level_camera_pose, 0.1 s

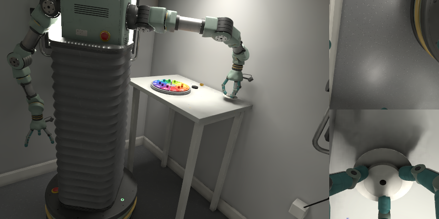R 453 389 1303, 0 100 1, -88 0 -48, 44, tips 0 -32 146, 26 15 145, -25 15 145. L -691 831 1254, 0 100 0, 100 0 -5, 142, tips 0 82 147, 71 -41 147, -71 -41 147. Base. Camera 1288, 5 38 92, 99 -13 0
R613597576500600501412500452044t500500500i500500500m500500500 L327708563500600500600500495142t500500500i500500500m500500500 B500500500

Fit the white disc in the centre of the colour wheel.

R606586577500600501413500451029t500509497i489493496m509494497
